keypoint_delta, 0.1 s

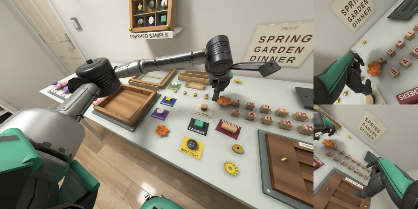R 368 195 110, 0 100 0, 51 0 86, 57, tips 15 -2 124, 15 96 125, 6 43 74, -10 40 66, -22 39 59. L 213 305 333, 0 100 -1, -64 -1 -77, 31, tips 15 -15 110, 16 -78 110, 6 -44 70, -10 -41 63, -22 -40 57. Base. Head 31 30. Camera 1165, -10 69 72, 99 15 0

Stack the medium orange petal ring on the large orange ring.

R500500500497500496502500504t500499500i500500500m500500500r500500500l500500499 L518507495497500499505500505t500500501i500500500m500500501r500500500l500500501 B500500500
